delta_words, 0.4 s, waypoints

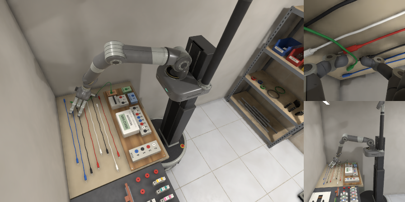R -455 1077 825, -42 90 -11, 0 -12 -99, 25, tips 0 -25 158, 30 125 157, 0 23 160, -30 125 157. Base. Camera 1952, 8 76 64, 99 -11 0

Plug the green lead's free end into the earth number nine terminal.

R up 6 tipaway 1 close 1t500499501i500501500m500500500r500500500 B499500500
